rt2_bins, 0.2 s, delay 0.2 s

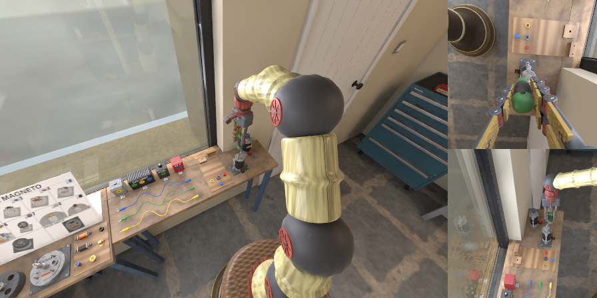R 626 -55 303, 0 0 -100, 94 35 0, 31. Camera 54 172 952, 63 -16 -76, -24 -97 0

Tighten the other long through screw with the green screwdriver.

0 127 118 128 129 129 218 220
